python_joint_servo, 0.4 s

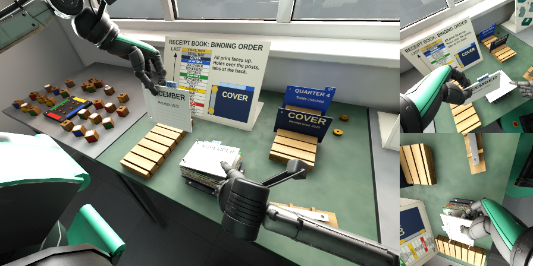R joints 71 7 -91 115 27 -80 -137, 378 203 839, 55 79 -28, 3 -35 -93, 14, tips 15 33 125, 24 62 126, 8 60 125, -10 42 58, -22 40 53. L joints 90 110 -63 117 111 -73 20, 386 402 1015, -16 -35 -92, -98 -4 19, 0, tips 16 -39 124, 24 -53 125, 9 -52 125, -10 -43 56, -22 -42 51. Torso joints 191. Base. Head 38 36. Camera 151 55 1240, 52 50 -70, 60 -79 -12
right.servo_j([1.247, 0.124, -1.586, 1.999, 0.479, -1.402, -2.385])
right.gripper.move(0.014)
right.move_thumb(0.015, 0.033, 0.125)
right.move_index(0.024, 0.062, 0.126)
right.move_middle(0.008, 0.060, 0.125)
right.move_ring(-0.010, 0.042, 0.058)
right.move_little(-0.022, 0.040, 0.053)
left.servo_j([1.574, 1.915, -1.103, 2.049, 1.943, -1.272, 0.356])
left.gripper.move(0.000)
left.move_thumb(0.016, -0.039, 0.124)
left.move_index(0.024, -0.053, 0.125)
left.move_middle(0.009, -0.052, 0.125)
left.move_ring(-0.010, -0.043, 0.056)
left.move_little(-0.022, -0.042, 0.051)
torso.move(0.191)
base.move(0.000, 0.000, 0.000)
head.move(0.663, 0.623)

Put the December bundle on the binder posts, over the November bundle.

right.servo_j([1.253, 0.217, -1.584, 2.049, 0.488, -1.364, -2.406])
right.gripper.move(0.015)
right.move_thumb(0.015, 0.032, 0.124)
right.move_index(0.024, 0.061, 0.125)
right.move_middle(0.006, 0.062, 0.125)
right.move_ring(-0.010, 0.041, 0.065)
right.move_little(-0.021, 0.039, 0.058)
left.servo_j([1.527, 1.519, -0.996, 1.898, 1.872, -1.428, 0.574])
left.move_thumb(0.016, -0.059, 0.115)
left.move_index(0.021, -0.045, 0.121)
left.move_middle(0.006, -0.040, 0.118)
left.move_ring(-0.010, -0.042, 0.056)
